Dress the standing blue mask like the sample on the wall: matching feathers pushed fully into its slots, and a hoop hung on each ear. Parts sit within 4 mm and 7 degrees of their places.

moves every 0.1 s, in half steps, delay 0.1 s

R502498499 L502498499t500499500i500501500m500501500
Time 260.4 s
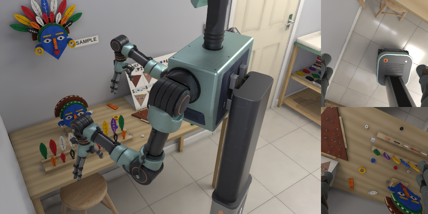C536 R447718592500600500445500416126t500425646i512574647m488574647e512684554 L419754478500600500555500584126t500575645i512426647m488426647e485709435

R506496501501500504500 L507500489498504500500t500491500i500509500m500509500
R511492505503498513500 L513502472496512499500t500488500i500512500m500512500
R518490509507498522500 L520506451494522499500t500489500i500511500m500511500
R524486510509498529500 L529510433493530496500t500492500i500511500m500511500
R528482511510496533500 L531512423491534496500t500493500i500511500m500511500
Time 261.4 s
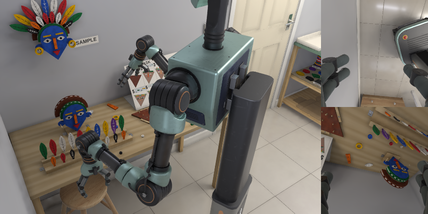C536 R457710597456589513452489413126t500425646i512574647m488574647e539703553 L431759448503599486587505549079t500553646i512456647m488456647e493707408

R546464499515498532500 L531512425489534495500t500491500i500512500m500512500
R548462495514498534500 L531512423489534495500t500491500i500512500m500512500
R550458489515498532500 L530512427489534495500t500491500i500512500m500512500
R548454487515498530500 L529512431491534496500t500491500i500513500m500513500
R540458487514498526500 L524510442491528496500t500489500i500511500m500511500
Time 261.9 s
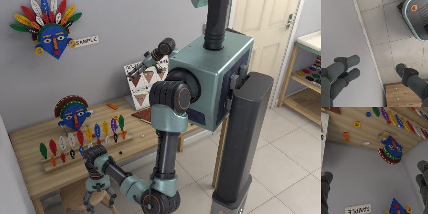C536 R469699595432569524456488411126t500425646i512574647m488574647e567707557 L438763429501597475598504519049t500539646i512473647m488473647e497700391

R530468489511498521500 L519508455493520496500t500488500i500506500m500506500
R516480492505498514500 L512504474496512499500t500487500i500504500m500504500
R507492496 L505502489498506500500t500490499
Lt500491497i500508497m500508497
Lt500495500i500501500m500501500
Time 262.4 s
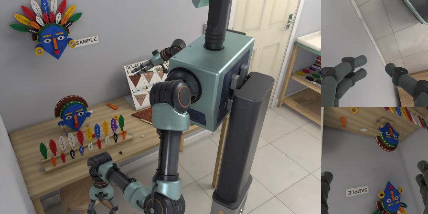C536 R473695593425561526459488410126t500425646i512574647m488574647e579705561 L441764422499596472600503508024t500523645i512482647m488482647e499697385

R502498500 Lt500492498i500506498m500506498
Lt500485495i500510497m500510497
R502498499502500500500 Lt500500501i500497501m500497501
R502498499 L505496497
hold
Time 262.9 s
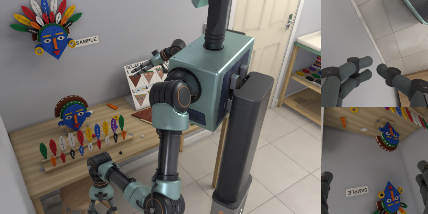C536 R473695593425561526459488410126t500425646i512574647m488574647e579705560 L441764422499596472600503508014t500516644i512485646m488485646e499696385

Lt500504501
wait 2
B500500499
B503502493
B507506483
B512510471
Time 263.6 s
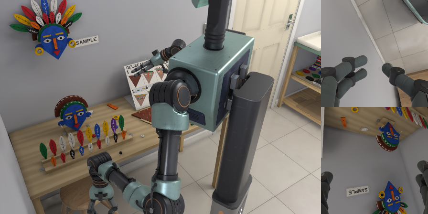C536 R474694595425560527458488410126t500425646i512574647m488574647e579705560 L440764424499596472600503507022t500520646i512481647m488481647e495696386

B516513460
B521516450
B525519441
B529522432
B530523428
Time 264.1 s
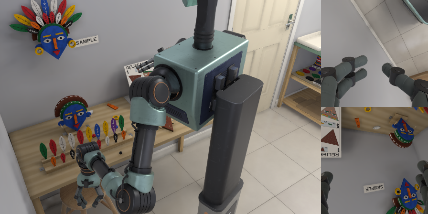C536 R483694605431560540442488419126t500425646i512574647m488574647e581705552 L420764443494596473599503489022t500520646i512481647m488481647e465696398

B532524424
B533524421
B534524420
B534524420
B531523426
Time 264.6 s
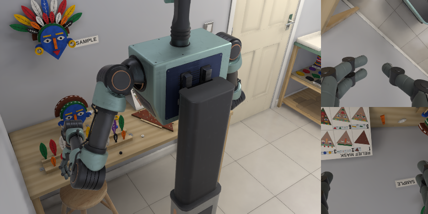C536 R502695619445561558422488439126t500425646i512574647m488574647e581705540 L395764482487596475592503461022t500520646i512481647m488481647e426696425

B530522428
B526520436
B523518443
B519515454
B515512463
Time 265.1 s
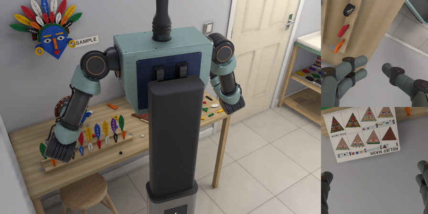C536 R520695627461561569409488459126t500425646i512574647m488574647e579705531 L384764518481596479580503440022t500520646i512481647m488481647e402696454

B510508475
B505504486
hold
hold
hold
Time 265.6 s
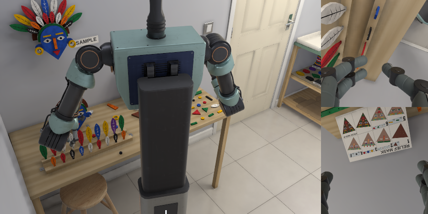C536 R526695628465561572407488465126t500425646i512574647m488574647e578705529 L383764529480596480576503435022t500520646i512481647m488481647e397696461

hold
hold
L497512505498508500500t500504500i500496500m500496500
L497524512498518501500
L497538520495526503500
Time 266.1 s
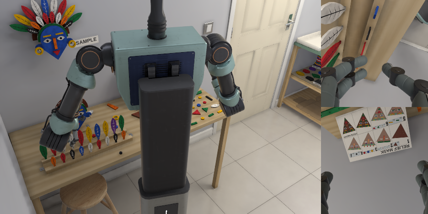C536 R526695628465561572407488465126t500425646i512574647m488574647e578705529 L382766529479596480574502432025t500522646i512479647m488479647e400698462

L496550526493532504500
L497568522493532504500
L500580516495528503500
L500570508498516501500
L500550502500506502500
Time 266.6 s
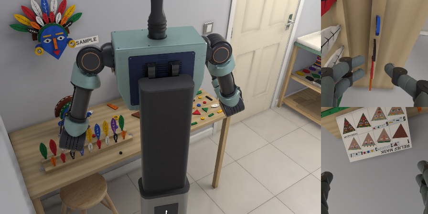C536 R526695628465561572407488465126t500425646i512574647m488574647e578705529 L382781534472594481555500417030t500524646i512477647m488477647e412705470

L500526498
hold
hold
hold
hold
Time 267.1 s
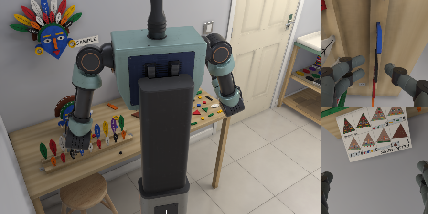C536 R526695628465561572407488465126t500425646i512574647m488574647e578705529 L382788535471594481553500415030t500524646i512477647m488477647e415707472

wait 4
L499500498500502500500t500495500i500506500m500506500
L499502498
Lt500495500i500506500m500506500
Lt500495500i500506500m500506500
Lt500495500i500506500m500506500
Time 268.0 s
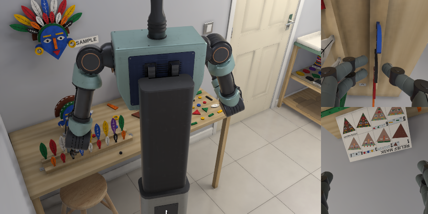C536 R526695628465561572407488465126t500425646i512574647m488574647e578705529 L381788535471594482553500415019t500519646i512483647m488483647e415707472

Lt500495500i500506500m500506500
Lt500495500i500506500m500506500
Lt500495500i500506500m500506500
Lt500495500i500506500m500506500
L500494498t500495500i500506500m500506500
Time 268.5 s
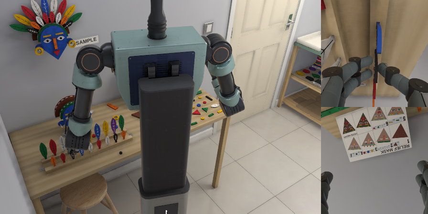C536 R526695628465561572407488465126t500425646i512574647m488574647e578705529 L381788535471594482553500415003t500512646i512491647m488491647e415707472

L500476498t500499499i500502499m500502499
L498456500500500498500t500491495i500507496m500507496
L492440508501500494500t500484491i500513493m500512493
L481432518503500488500t500479489i500516492m500516492
L470426530502502482500
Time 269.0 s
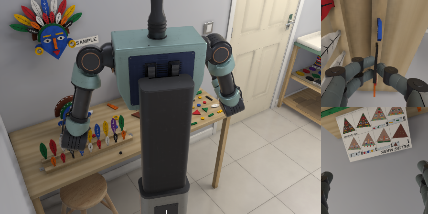C536 R526695628465561572407488465126t500425646i512574647m488574647e578705529 L380778536473595482552499415000t500510645i512494646m488494646e407704470

L460420538503502478500
L454424544501502478500
L448428553502502476500t500481490
L439442563507502473500
L434458568513500470500
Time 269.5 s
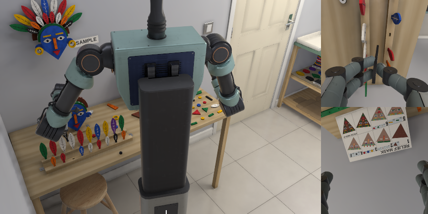C536 R526695628465561572407488465126t500425646i512574647m488574647e578705529 L369759549493599485550491414000t500509645i512494646m488494646e383693480

L434474568518498469500
L439488563524496471500
L450498554527496472500
L458498547529494472500
L463498541529494474500
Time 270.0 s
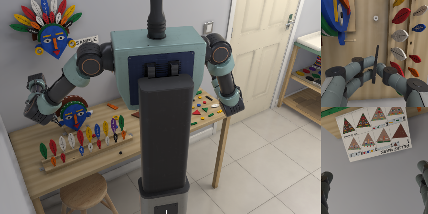C536 R526695628465561572407488465126t500425646i512574647m488574647e578705529 L353755566520598504549494413000t500509645i512494646m488494646e374686493

L466496539529494474500
L469494536529492474500
L474492533529492474500
L479490528526494478500
L484490525524496479500
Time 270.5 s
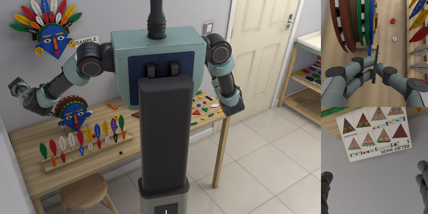C536 R526695628465561572407488465126t500425646i512574647m488574647e578705529 L346754576540587528554502416000t500509645i512494646m488494646e373683501

L493494519516496485500
L503496513510498492500
L505498505
hold
L500498498500500500500
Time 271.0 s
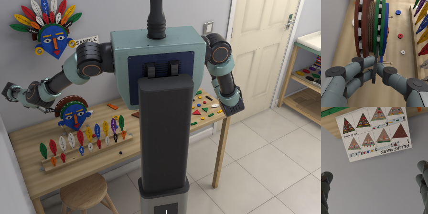C536 R526695628465561572407488465126t500425646i512574647m488574647e578705529 L344753581549577540557507418000t500509645i512494646m488494646e372681509

hold
hold
hold
hold
L505496497
hold
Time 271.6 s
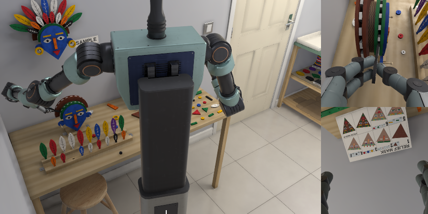C536 R526695628465561572407488465126t500425646i512574647m488574647e578705529 L343753581549577540556507418000t500509645i512494646m488494646e372681510

L505496497
hold
hold
hold
L504498499
L506500499
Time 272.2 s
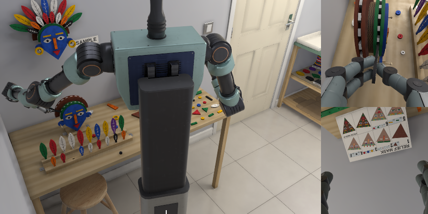C536 R526695628465561572407488465126t500425646i512574647m488574647e578705529 L344753581549577540557507418000t500509645i512494646m488494646e373681509

L508502502
L508500502
L508500502
L506500499
L508502502
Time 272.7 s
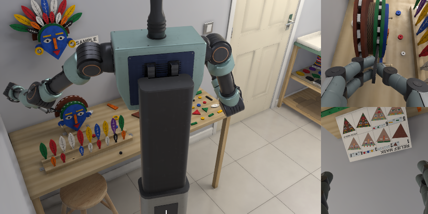C536 R526695628465561572407488465126t500425646i512574647m488574647e578705529 L345754582549577540557507418000t500509645i512494646m488494646e373682509

L508502502
hold
hold
hold
L512504503500498500500
L522510510
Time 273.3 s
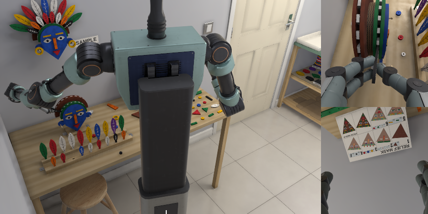C536 R526695628465561572407488465126t500425646i512574647m488574647e578705529 L346754583549577540557507418000t500509645i512494646m488494646e374682509

L524510510
L517506506
L512504503
hold
L504498499
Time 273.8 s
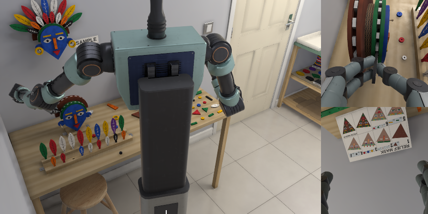C536 R526695628465561572407488465126t500425646i512574647m488574647e578705529 L350757585549577541557507418000t500509645i512494646m488494646e375684509

hold
Lt500486493i500512494m500512494
Lt500495498i500504498m500504498
L502496499t500501500i500499500m500499500
Lt500502500i500498500m500498500
L500496498t500503500i500497500m500497500
Lt500504500i500496500m500496500
L497494495t500510500i500489500m500489500
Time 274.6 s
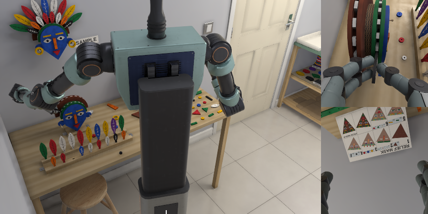C536 R526695628465561572407488465126t500425646i512574647m488574647e578705529 L350757585549577541557507418005t500513645i512490647m488490647e375684509

L485486486t500507500m500491500
L469476474497500503500i500493500m500493500
L464472460491500510500
L467474451486500517500
L482484448480502522500
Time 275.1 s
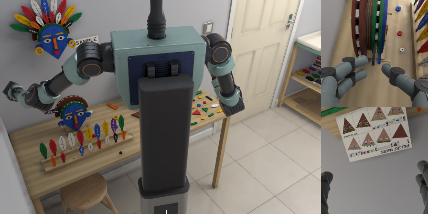C536 R526695628465561572407488465126t500425646i512574647m488574647e578705529 L342752577544582536557506418021t500520645i512481647m488481647e371681502

L494492447475504525500
L510498449473504524500
L521502449473504526500
L529508447475504527500
L536512443475504525500
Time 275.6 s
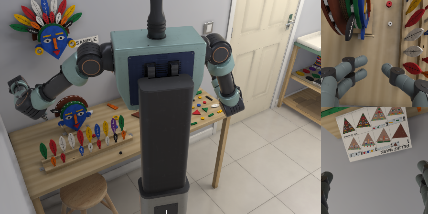C536 R526695628465561572407488465126t500425646i512574647m488574647e578705529 L344753563523596514553499415021t500520645i512481647m488481647e369680487

L544516437475504525500
L552522430475504527500
L553526424477504527500
L552530420479502528500
L548540413483502529500
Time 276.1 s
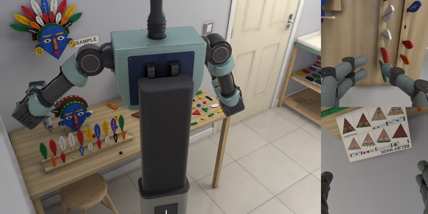C536 R526695628465561572407488465126t500425646i512574647m488574647e578705529 L356760544498600492552494415021t500520645i512481647m488481647e373681473

L536546412487502528500
L522554417490500526500
L512564427491498527500
L503576443492498523500
L499578461496500516500
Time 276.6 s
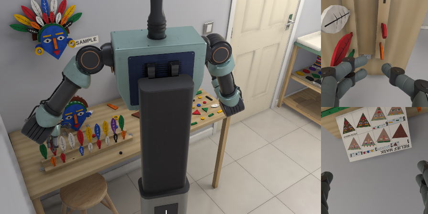C536 R526695627465561572407488465126t500425646i512574647m488574647e578705529 L361776524475595483553499415021t500520645i512481647m488481647e387690462

L499570479498500508500
L500550492499500504500
L500526498
hold
L500498498
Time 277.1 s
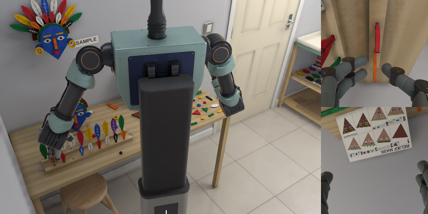C536 R526695628465561572407488465126t500425646i512574647m488574647e578705529 L361787522471594482553500415021t500520645i512481647m488481647e395696464

hold
hold
hold
L500500500
L498500500
hold
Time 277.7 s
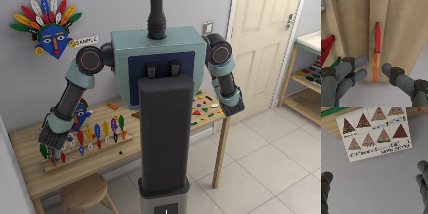C536 R526695628465561572407488465126t500425646i512574647m488574647e578705529 L360788522471594482553500415021t500520645i512481647m488481647e395696464

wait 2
L502500499t500496501i500505500m500505500
hold
L502500499t500496500i500505500m500505500
Lt500495500i500505500m500505500
Lt500494500i500505500m500505500
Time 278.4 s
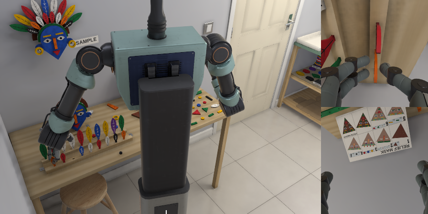C536 R526695628465561572407488465126t500425646i512574647m488574647e578705529 L360788522471594482553500415013t500516646i512486647m488486647e396697464

Li500505500m500505500
Lt500495500i500506500m500505500
L500494498t500495500i500506500m500505500
L500478498t500499500m500505500
L502456500t500492496i500506497m500506497
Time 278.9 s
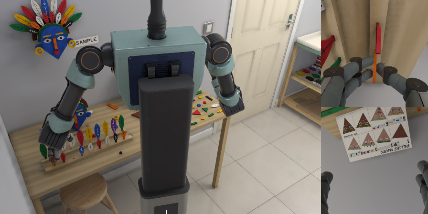C536 R526695628465561572407488465126t500425646i512574647m488574647e578705529 L360788522471594482553500415001t500510646i512492647m488491647e395696464

L500436510503500497500t500484491i500511494m500511494
L498422524504500493500t500478487i500515491m500515491
L495418544505500487500m500515492
L495416563508500483500t500480489i500516492
L493420572509500482500
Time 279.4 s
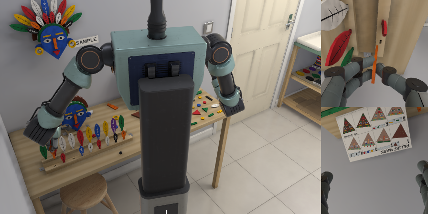C536 R526695627465561572407488465126t500425646i512574647m488574647e578705529 L360769529477596485553500415000t500508645i512493646m488493646e380685464

L489424578509500480500
L482436582514500477500
L476448589519500474500
L473460592523500473500
L475466593525498473500
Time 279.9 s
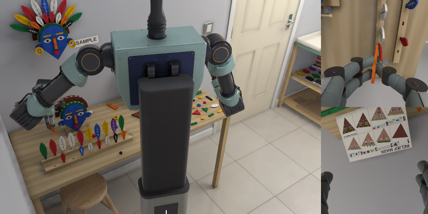C536 R526695628465561572407488465126t500425646i512574647m488574647e578705529 L356752552498600498553499415000t500508645i512493646m488493646e370679477

L477470593527498474500
L482472592527498474500
L484474591527498476500
L487478581524498479500
L494486560518500484500
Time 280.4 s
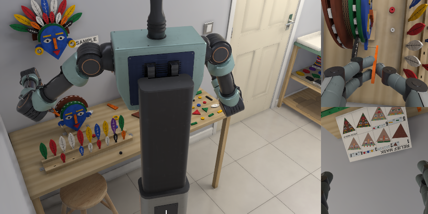C536 R526695628465561572407488465126t500425646i512574647m488574647e578705529 L351746575520596519554505416000t500508645i512493646m488493646e371682491

L501494539511500490500
L503498515
hold
hold
L503498497502500500500
